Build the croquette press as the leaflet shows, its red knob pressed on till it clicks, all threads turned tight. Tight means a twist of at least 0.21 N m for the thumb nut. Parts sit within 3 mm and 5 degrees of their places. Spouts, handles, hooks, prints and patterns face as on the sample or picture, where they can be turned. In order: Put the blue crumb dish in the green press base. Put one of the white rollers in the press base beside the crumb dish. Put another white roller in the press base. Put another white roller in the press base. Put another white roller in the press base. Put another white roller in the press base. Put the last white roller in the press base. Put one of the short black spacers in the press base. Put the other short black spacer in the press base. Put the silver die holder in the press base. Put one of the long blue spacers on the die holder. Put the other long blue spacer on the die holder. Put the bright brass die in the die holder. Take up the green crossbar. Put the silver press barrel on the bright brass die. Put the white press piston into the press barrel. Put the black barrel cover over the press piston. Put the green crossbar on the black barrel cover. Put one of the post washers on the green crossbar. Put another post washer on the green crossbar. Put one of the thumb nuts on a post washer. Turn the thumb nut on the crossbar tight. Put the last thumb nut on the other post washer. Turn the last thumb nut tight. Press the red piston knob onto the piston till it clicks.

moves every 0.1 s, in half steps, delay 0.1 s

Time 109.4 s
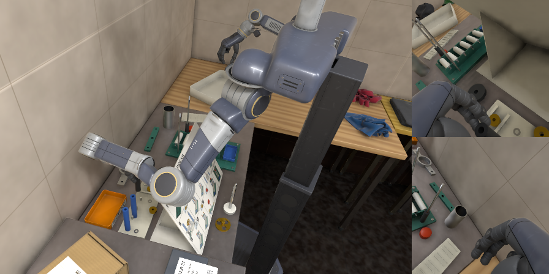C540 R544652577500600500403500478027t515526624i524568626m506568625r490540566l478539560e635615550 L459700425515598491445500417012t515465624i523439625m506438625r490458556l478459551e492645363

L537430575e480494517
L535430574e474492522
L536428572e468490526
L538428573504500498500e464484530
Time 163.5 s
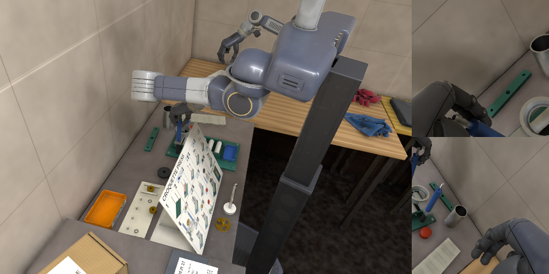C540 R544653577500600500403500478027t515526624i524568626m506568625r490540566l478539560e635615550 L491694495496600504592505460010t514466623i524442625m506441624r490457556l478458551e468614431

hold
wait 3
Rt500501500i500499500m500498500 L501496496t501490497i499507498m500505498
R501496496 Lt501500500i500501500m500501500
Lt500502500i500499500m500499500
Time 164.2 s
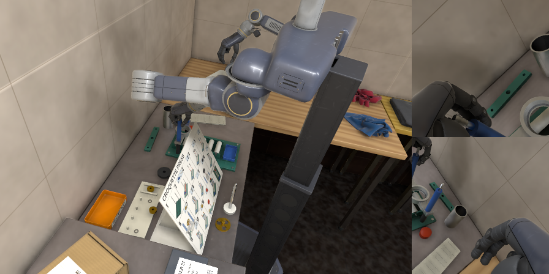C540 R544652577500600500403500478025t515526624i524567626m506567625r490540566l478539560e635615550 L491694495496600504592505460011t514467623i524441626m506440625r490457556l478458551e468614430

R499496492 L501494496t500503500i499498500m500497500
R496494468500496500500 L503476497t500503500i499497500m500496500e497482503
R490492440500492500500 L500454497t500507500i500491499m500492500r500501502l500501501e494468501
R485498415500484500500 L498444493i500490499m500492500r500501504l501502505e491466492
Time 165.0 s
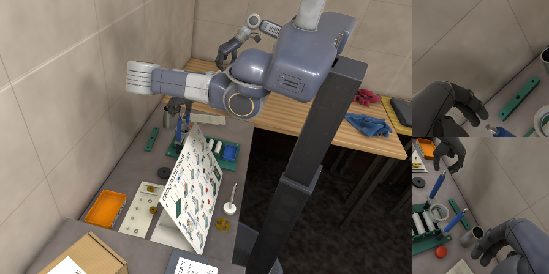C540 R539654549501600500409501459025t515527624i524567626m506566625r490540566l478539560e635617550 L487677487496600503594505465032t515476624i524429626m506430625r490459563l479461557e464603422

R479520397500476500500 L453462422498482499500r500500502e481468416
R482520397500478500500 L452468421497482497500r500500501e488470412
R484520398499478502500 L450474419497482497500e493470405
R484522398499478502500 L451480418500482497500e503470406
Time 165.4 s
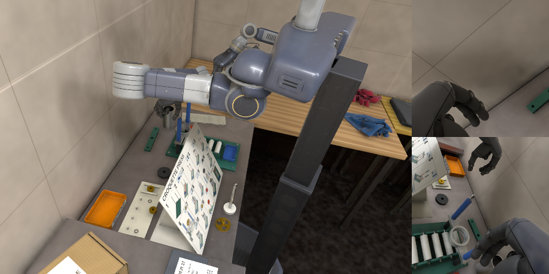C540 R534659527501600500418501443025t515527624i524567626m506566625r490540566l478539560e630620553 L476670470498600501598503479032t515477624i523430625m506430625r490460566l479461559e461596402

R484524398500478500500 L451486415500482497500e509472398
R484526398500476500500 L452494413498484499500e517476402
R485526399499476502500 L456502416497484497500e522482411
R487528398499478502500 L466516435498486499500e519496437
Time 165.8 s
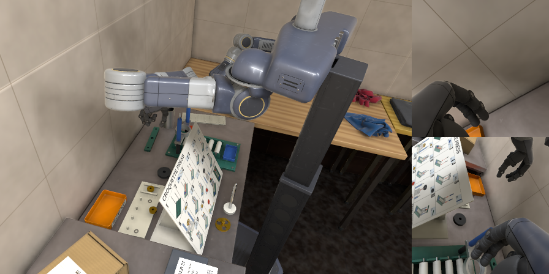C540 R531664507501600500428501431025t515527624i524567626m506566625r490540566l478539560e616624558 L466668454499600501599501490032t515477624i523430625m506430625r490460566l479461559e465591381

R488530399500478500500 L481528458498488499500
R488532402500478500500 L491520480
R490532403499478502500
R493534403499478502500
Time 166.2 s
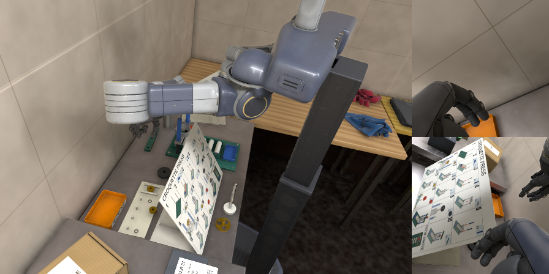C540 R528672485501600500440501420025t515527624i524567626m506566625r490540566l478539560e595631559 L462672446500600500600500497032t515477624i523430625m506430625r490460566l479461559e466592376

R496536402499476502500
R496538402500476500500
R496540402502478501500
R497542404499478502500
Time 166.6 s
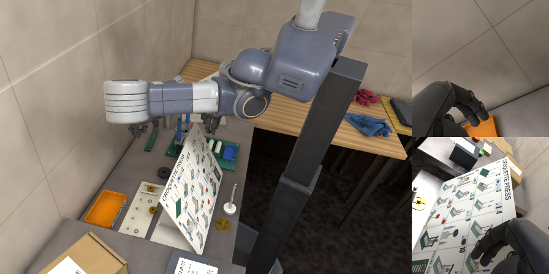C540 R526680464501600501456501410025t515527624i524567626m506566625r490540566l478539560e573640551 L462672446500600499600500497032t515477624i523430625m506430625r490460566l479461559e466592376

R500544406499478502500
R503546409499478502500
R506548409499476502500e435524438
R506548409499476502500e440520434
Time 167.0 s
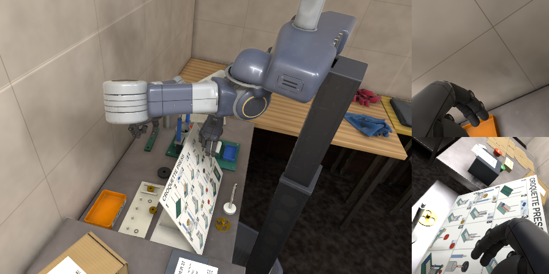C540 R526692440501600500474501403025t515527624i524567626m506566625r490540566l478539560e558647538 L462672446500600499600500497032t515477624i523430625m506430625r490460566l479461559e466592376

R509550411499478502500e450520429
R513552412499478502500e457518430 L503500500
R519556414499478502500
R525558420499480502500
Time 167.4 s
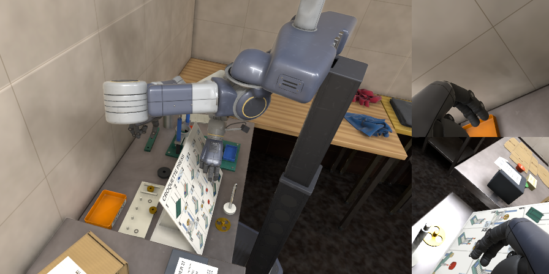C540 R528702423500600501490501401025t515527624i524567626m506566625r490540566l478539560e547651521 L462672446500600499600500497032t515477624i523430625m506430625r490460566l479461559e466592376

R532560425499482502500
R542562434
R549564445
R541562461497500500500
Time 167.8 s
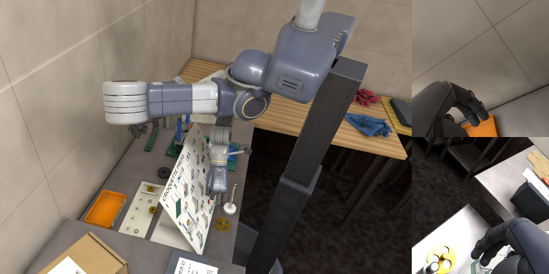C540 R536716407500600501500501400025t515527624i524567626m506566625r490540566l478539560e547656507 L462672446500600499600500497032t515477624i523430625m506430625r490460566l479461559e466592376

R526554475e510514472
R515532489
hold
hold
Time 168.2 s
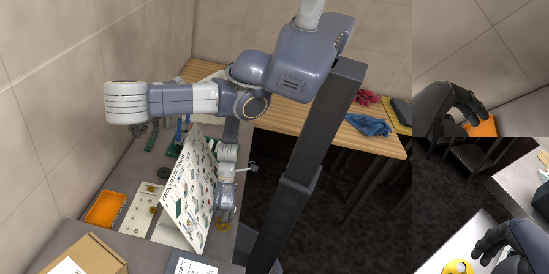C540 R541726402500600500500500400025t515527624i524567626m506566625r490540566l478539560e548658503 L462672446500600499600500497032t515477624i523430625m506430625r490460566l479461559e466592376

hold
hold
hold
L504498501
R502500501 L505498504
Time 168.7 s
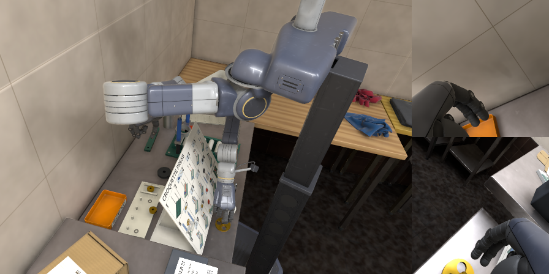C540 R541726402500600500500500400025t515527624i524567626m506566625r490540566l478539560e548659503 L462672446500600499600500497032t515477624i523430625m506430625r490460566l479461559e466592376

hold
hold
hold
R503512503502486501500
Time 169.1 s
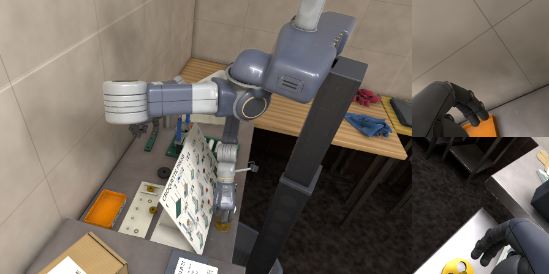C540 R541726402500600500500500400025t515527624i524567626m506566625r490540566l478539560e548658503 L462672446500600499600500497032t515477624i523430625m506430625r490460566l479461559e466592377

R503524503502474501500
R499530502499476502500
R500534500498484499500
R502534501500490500500
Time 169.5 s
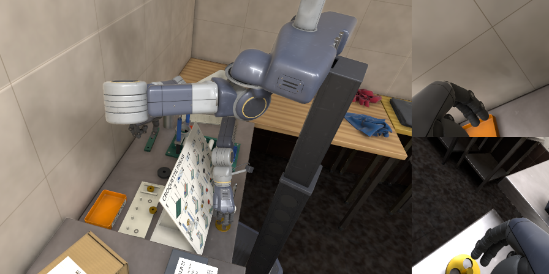C540 R540733402500600500517500402025t515527624i524567626m506566625r490540566l478539560e545656500 L462672446500600499600500497032t515477624i523430625m506430625r490460566l479461559e466592377

R503528503
R504516501
hold
hold
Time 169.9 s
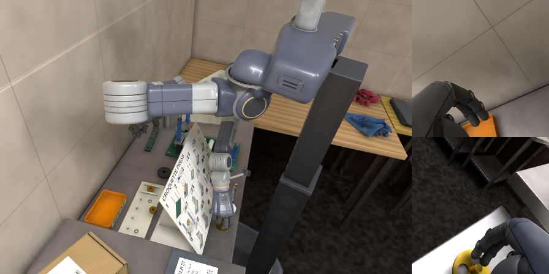C540 R541736402500600500518500402025t515527624i524567626m506566625r490540566l478539560e545657498 L462672446500600499600500497032t515477624i523430625m506430625r490460566l479461559e466592377

hold
Rt500505500i500494500m500495500
hold
Rt500505500i500493500m500495500
Rt500505500i500494500m500495500
Rt500504500i500494500m500495500
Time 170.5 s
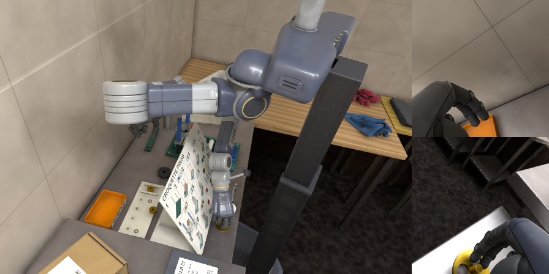C540 R541736402500600500518500402013t515532624i524560626m506561625r490540566l478539560e545657498 L462672446500600499600500497032t515477624i523430625m506430625r490460566l479461559e466592377

Rt500505500i500493500m500495500
Rt500505500i500493500m500495500
Rt500501499i500497499m500499499
Rt500506498i499497498m500497498r500500499l501500499
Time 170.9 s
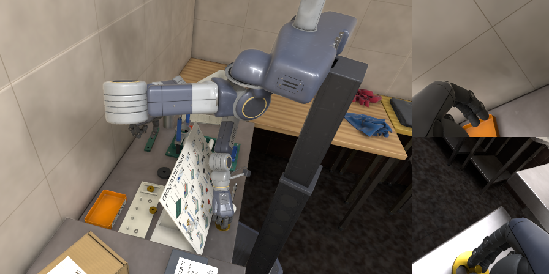C540 R541736402500600500518500402004t515536625i524553627m506556626r490540566l478539560e545657498 L462672446500600499600500497032t515477624i523430625m506430625r490460566l479461559e466592377

Rt501511496i498496498m500495497r500500497l501500497
Rt501512496
Rt501508497m500496498r500500497l501500497
R503492500i499496498r500500497
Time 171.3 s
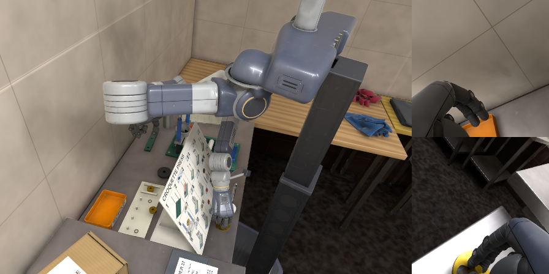C540 R541736402500600500518500402003t515537624i524554626m506556625r490540563l479539557e545657498 L462672446500600499600500497032t515477624i523430625m506430625r490460566l479461559e466592377

R503482500l500500498
R502476501r500500497l500500498e489490509
R502474501e488490508
R502480501t501508498m500495498r500501497l500501498e492492506
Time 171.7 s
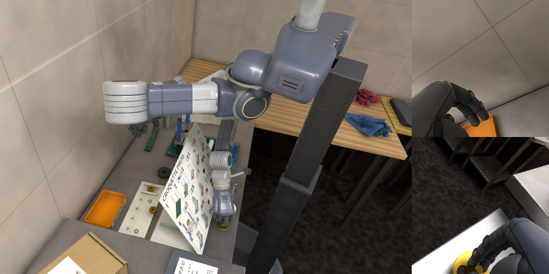C540 R541733402500600500518500402003t515537624i524553625m506556625r490540560l479539554e544655500 L462672446500600500600500497032t515477624i523430625m506430625r490460566l479461559e466592377

R503490500t501510497i499495498l500501498
R503496500t501511496m499494497
Rt501512496r499501499l500501499
Rl500501499
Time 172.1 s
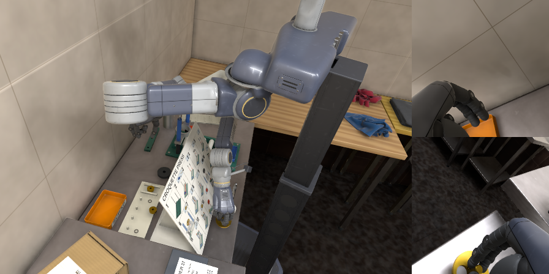C540 R541731402500600500518500402002t516537624i524553625m506556625r490541557l479540552e543655500 L462672446500600499600500497032t515477624i523430625m506430625r490460566l479461559e466592377

R499482504500504500500i498494498r500501499
R494450510498510499500m500493497r500501499
R488426521500520500500
R482412531499530502500
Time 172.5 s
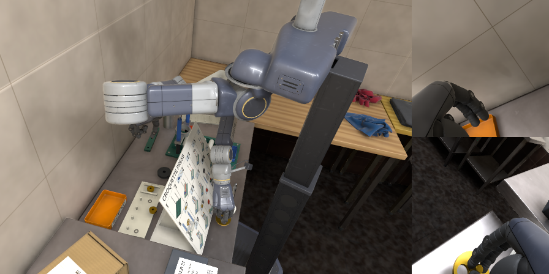C540 R539724404500600500513500401002t516538624i524553625m505556625r490542556l478541551e544654505 L462672446500600500600500497032t515477624i523430625m506430625r490460566l479461559e466592377

R476408538499534502500
R475408542500536500500e516496547
R476412548500538500500e518496544
R478416555502536501500
